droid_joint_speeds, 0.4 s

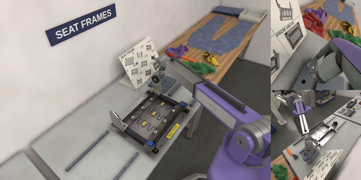R joints 30 82 301 -28 -57 76, 785 -487 67, 24 4 -97, -1 -100 -5, 8, tips 15 28 122, 15 67 123, 6 36 87, -9 31 79, -18 32 70. Torso joints 716. Base. Camera 166 605 999, 47 -56 -68, -79 -61 -4

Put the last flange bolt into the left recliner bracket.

[0.00, 0.00, -0.002, -0.01, 0.01, 0.02, 0.91, 0.000, 0.000, 0.000, 0.000, 0.000, 0.000, 0.000, 0.000, 0.000, 0.000, 0.000, 0.000, 0.000, 0.000, 0.000, 0.000, 0.000, 0.000, 0.000]
